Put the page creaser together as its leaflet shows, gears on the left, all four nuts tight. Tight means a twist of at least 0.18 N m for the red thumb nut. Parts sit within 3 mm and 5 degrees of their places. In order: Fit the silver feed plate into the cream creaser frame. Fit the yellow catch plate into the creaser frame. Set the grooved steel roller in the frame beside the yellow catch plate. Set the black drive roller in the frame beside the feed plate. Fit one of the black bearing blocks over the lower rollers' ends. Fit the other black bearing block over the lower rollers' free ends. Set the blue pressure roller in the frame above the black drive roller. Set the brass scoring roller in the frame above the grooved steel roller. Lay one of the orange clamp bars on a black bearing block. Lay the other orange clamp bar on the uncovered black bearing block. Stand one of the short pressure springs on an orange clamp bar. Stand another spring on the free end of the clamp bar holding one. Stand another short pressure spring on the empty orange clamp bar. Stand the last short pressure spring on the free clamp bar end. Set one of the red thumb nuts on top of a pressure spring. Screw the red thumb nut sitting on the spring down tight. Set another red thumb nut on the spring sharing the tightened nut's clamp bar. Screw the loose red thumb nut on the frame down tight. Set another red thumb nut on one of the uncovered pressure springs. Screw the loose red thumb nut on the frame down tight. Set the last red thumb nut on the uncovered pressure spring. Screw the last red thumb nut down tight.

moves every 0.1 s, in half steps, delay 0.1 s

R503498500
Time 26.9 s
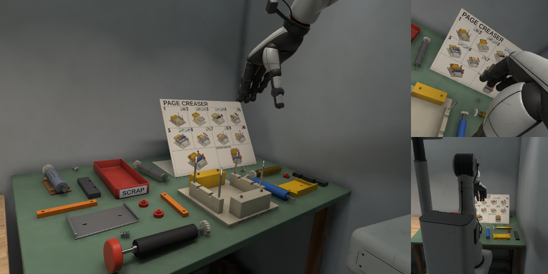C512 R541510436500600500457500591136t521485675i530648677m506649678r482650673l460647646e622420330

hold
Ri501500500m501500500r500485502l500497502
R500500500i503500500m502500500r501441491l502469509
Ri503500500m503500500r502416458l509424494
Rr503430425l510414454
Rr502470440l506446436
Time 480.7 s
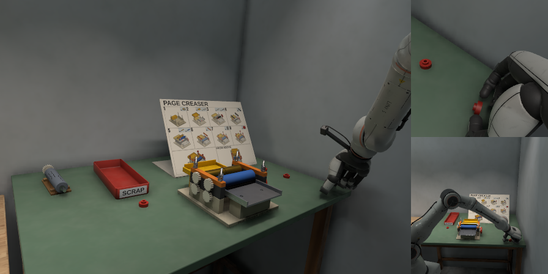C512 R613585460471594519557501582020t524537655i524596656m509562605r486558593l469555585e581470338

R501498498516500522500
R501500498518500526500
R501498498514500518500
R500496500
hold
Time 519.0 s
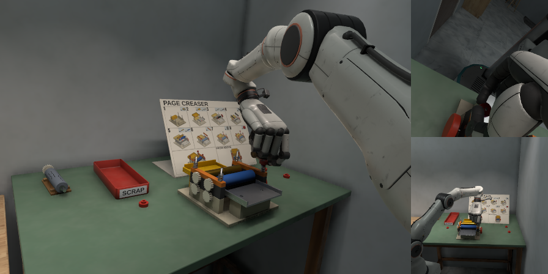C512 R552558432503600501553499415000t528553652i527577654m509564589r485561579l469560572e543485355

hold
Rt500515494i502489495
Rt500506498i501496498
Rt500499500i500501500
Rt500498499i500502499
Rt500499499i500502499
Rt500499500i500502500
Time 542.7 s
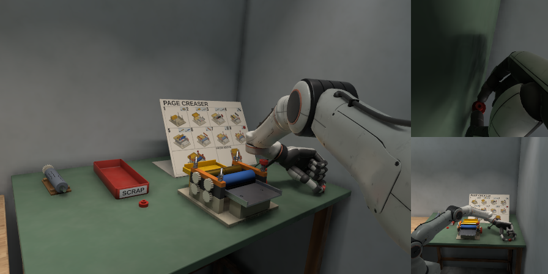C512 R614584459571550451557500582008t525545655i526585656m509563593r485559583l469557575e552509366

hold
Rt500498500i500502500
Rt500498500i500502500
Rt500496500i499504500
Rt500493500i499509500m500499505r500499503l501498503
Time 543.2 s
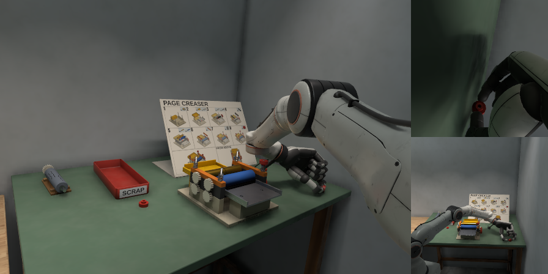C512 R614584459571550451557500582011t524543655i526587656m509563593r485559583l469557575e552509366

Rt500495500m500499508l501497504
Ri499505500m500500508r501496505l501497504
Rm500500506r501497505l501500502
Rm500500504l501500502
Rm500499503r500500503l501500503
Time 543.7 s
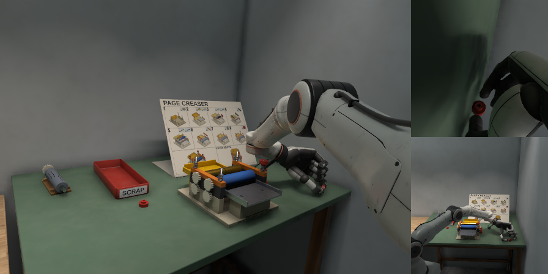C512 R614584459571550451557500582021t524537655i524596656m509562602r486555588l470554580e553509366

hold
Rr500501502l500500502
Rl500501502
Rr499501502
Rr499501502l500501502
R502494497505500509500
R504492495514500521500
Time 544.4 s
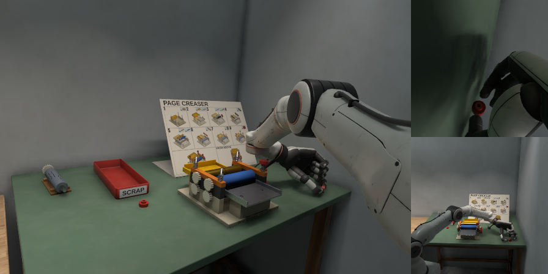C512 R614584459571551451557500582021t524537655i524596656m509561605r486557594l470555585e552509366

R506490495519500528500
R505492494521500529500
R505490494521500532500
R505490494521500532500
R505490494522500530500
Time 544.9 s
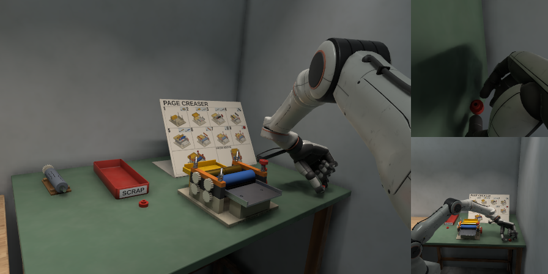C512 R614583459555574462557500582021t524537655i524596656m509561605r486557594l469556585e558493360

R508492493522500530500
R506492495521500532500
R504494495521500532500
R504496495521500532500
R504498495521500532500
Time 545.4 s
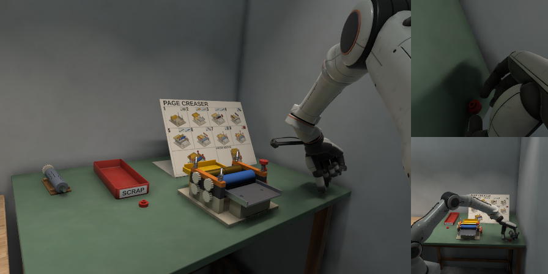C512 R614584459531592478557500582021t524537655i524596656m509561605r486557594l469556585e564479351

R504498495521500532500
R504498495521500532500
R504498495521500532500
R504498495519500530500
R502498497519500528500
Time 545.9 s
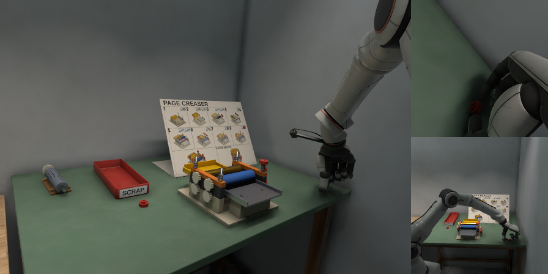C512 R613584459504600497556501583021t524537655i524596656m509561605r486557594l469556585e571472343

R502498497518500526500
R501498496517500524500
R501498496514500521500
R502500497512500520500
R500500497512500517500
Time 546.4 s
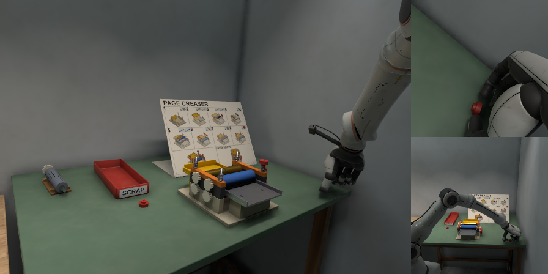C512 R613584460482598512557500582021t524537655i524596656m509561605r486557594l469556585e577469339

R500500497512500517500
R500500497512500517500
R500500497511500519500
R498498499514500518500
R501498498516500522500
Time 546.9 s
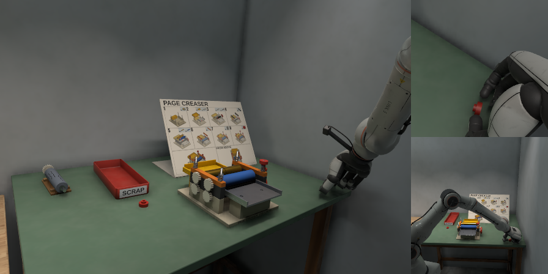C512 R612584460467592522557501582021t524537655i524596656m509561605r486557594l469556585e581470338

R501500498518500526500
R503498500515500519500
R501496498508500509500
R498496499
hold
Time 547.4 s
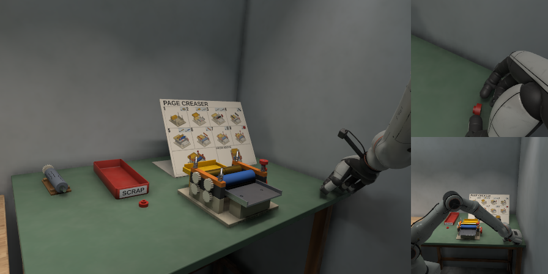C512 R612584460455584531557500582021t524537655i524596656m509561605r486557594l469556585e586472337

hold
hold
hold
R497496498
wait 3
R500500497502498501500
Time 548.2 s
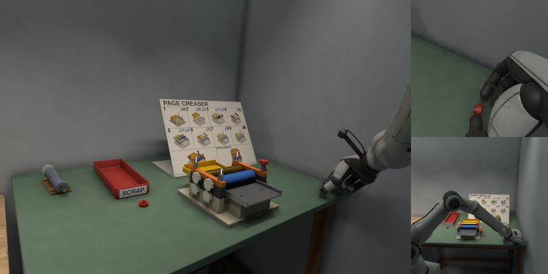C512 R612584460455583531557500582021t524537655i524596656m509561605r486557594l469556585e586472337

R498502496502496501500
R498504496500496500500
R497502498500496500500
R497502498500496500500
R498502496500496500500
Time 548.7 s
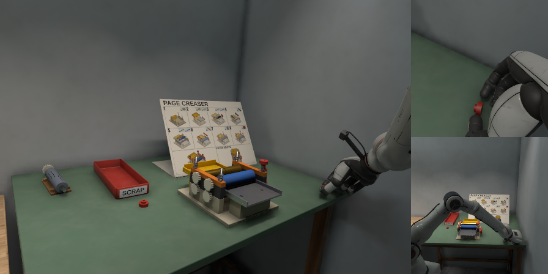C512 R612585460453583530554500584021t524537655i524596656m509561605r486557594l469556585e586473338

R498502496500494500500
R498502496
R500500497502498501500
hold
R500498500500500500500
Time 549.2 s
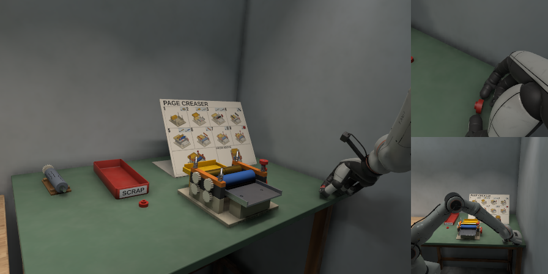C512 R611586460452583529551500586021t524537655i524596656m509561605r486557594l469556585e587474338

R498498499t500503500i500497500
Rt500505500i501495500
Rt500505500
Ri501495500
Rt500502500i500495500
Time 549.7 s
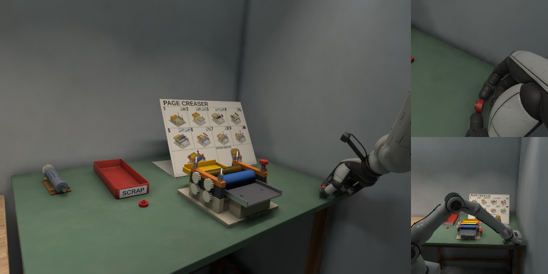C512 R611586460452583528551500586014t524541655i525592656m509561605r486557594l469556585e588474339

Rt500502500i500495500
Rt500502500i500495500
Rt500503500i501495500
Rt500500499i500499499
Rt500503498i501497498m500500498r500501497l501500498
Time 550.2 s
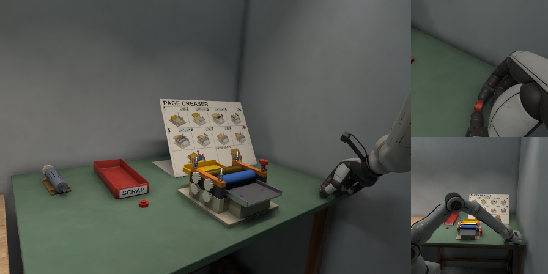C512 R611586460452583528551500586009t525543655i525586657m509561605r486557594l469556585e588474339

Rt500506497i501494496m500499495r500500496l501501496
Rr500500496
Rt501507498i501493497m500500495r500500496l501501496
Rm500500495r500500496l501501496
Ri501493498r500501496
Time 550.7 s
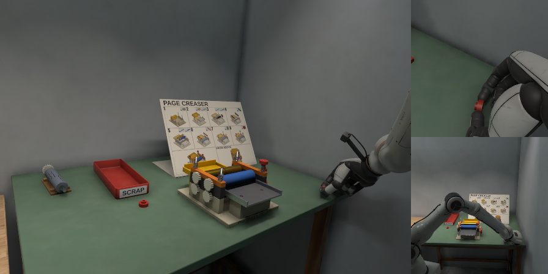C512 R611586460452583528551500586007t524544654i525585656m509561600r486557589l470557581e588474339

Rm500500496r500501496l500501497
Rm500500496r500501496l500501497
R500496497
R500488497m500501497r500501496l500501497
R502480497
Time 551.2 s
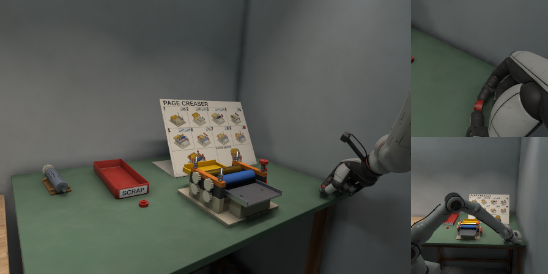C512 R611586460452583528551500586007t525545654i525585657m509561593r486558583l469558575e587474339

R508466493m500502498r500502498l500501497
R506454489498500496500
R481448488491500485500m500502498r499502499l500500499
R455456490484500478500
R448468495486500476500
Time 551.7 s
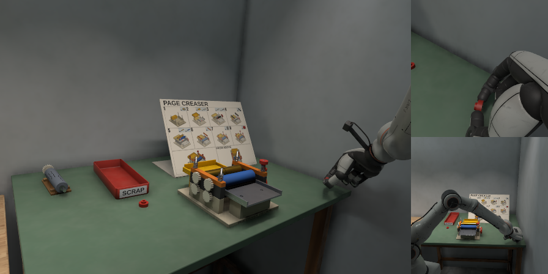C512 R611577458456586527552500586008t525545654i525585657m509563590r486560580l469559572e584468334

R457478497487498477500
R461484495488498480500
R460482496488500483500
R460482496488500483500
R462484496489500481500
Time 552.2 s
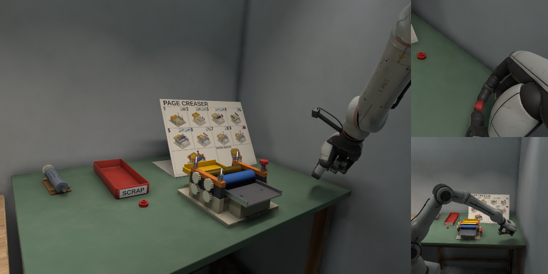C512 R600571457473595516552500586009t525545654i525585657m509564589r485561580l468559572e573461331

R462484496489500481500
R458482495488500480500
R452480496486500479500
R447476497486500476500
R440476496484500472500
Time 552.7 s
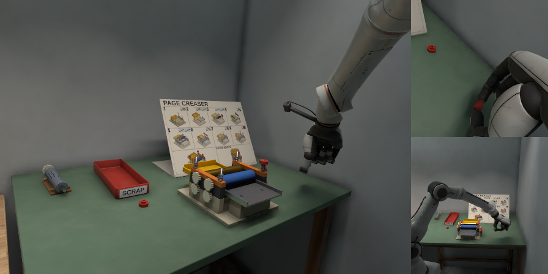C512 R590567456490599506552500585009t525545654i525585657m509564589r485561580l468559572e565459329

R430474496481500470500
R424472494480500467500
R424472494480498467500
R424472494479500468500
R424476494479500468500
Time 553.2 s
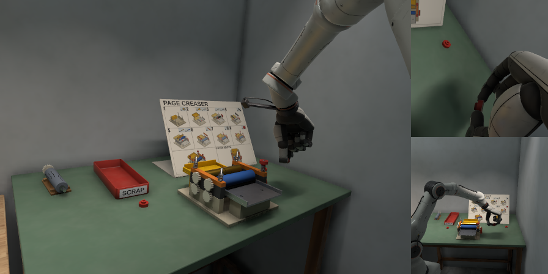C512 R573560455517598490552499585009t525545654i525585657m509564589r485561580l468559572e553460332

R424476494479500468500
R425476492477500467500
R425478492477500467500
R427482493477500467500
R429482493476500469500
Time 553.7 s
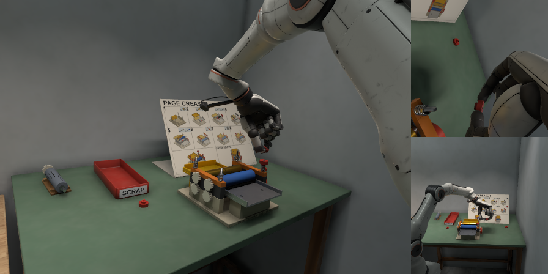C512 R555552453545585473553499585009t525545654i525585657m509564589r485561580l468559572e538471342

R431482492476500469500
R435484492478500470500
R441488492479502471500
R456502491484502478500
R472520491488500486500
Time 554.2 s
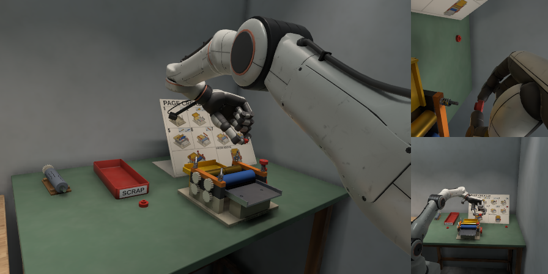C512 R538545452566563460553499585009t525545654i525585657m509564589r485561580l468559572e522493353

R488520493
hold
hold
R502500497498502499500
hold
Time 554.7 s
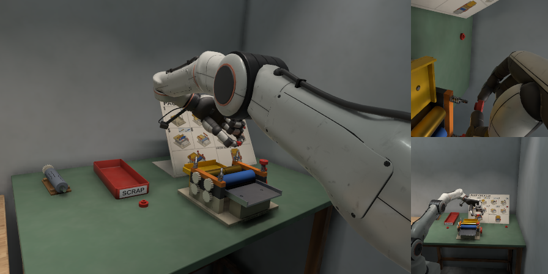C512 R534548451570557457553500585009t525545654i525585657m509564589r485561580l468559572e518502355

hold
R502498497
hold
hold
R504502498
R507506498
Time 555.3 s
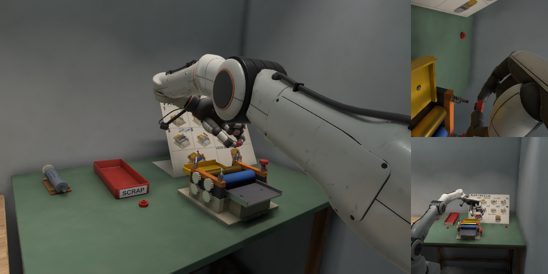C512 R534548451570556456554500584009t525545654i525585657m509564589r485561580l468559572e518504356

R508506499501498498500
R507506501
R507506501503500500500
R508506499
R508506499503500500500
